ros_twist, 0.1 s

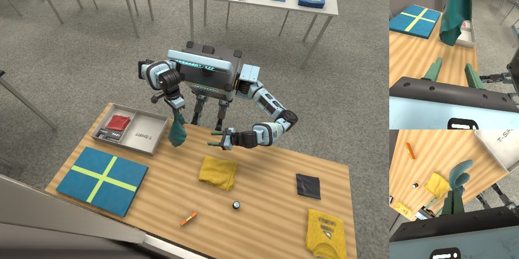R 548 -34 378, 16 12 -98, -54 -82 -19, 2. L 533 147 234, 0 -89 -46, -100 -1 0, 55. Base. Camera 1046 248 1136, -50 -19 -84, -33 94 -2

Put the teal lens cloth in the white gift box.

right_twist: {linear: {x: 0.005, y: 0.003, z: 0.005}, angular: {x: 0.07, y: 0.06, z: -0.69}}
right_gripper: {position: 0.001}
left_twist: {linear: {x: 0.001, y: -0.006, z: 0.019}, angular: {x: -0.12, y: 0.00, z: 0.00}}
left_gripper: {position: 0.055}
cmd_vel: {linear: {x: 0.000, y: 0.000}, angular: {z: 0.00}}
